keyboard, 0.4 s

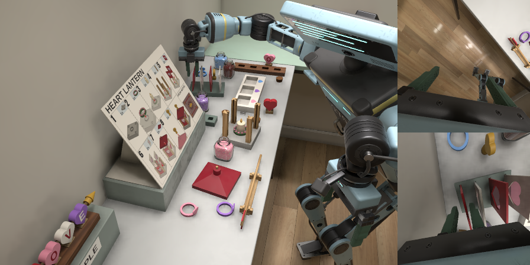R -51 797 1460, 1 100 0, 99 -1 -11, 27. L 282 621 494, 0 100 0, -22 0 97, 110. Base. Camera 889, -2 61 79, 100 3 0

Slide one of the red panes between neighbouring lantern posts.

R> f4 x1
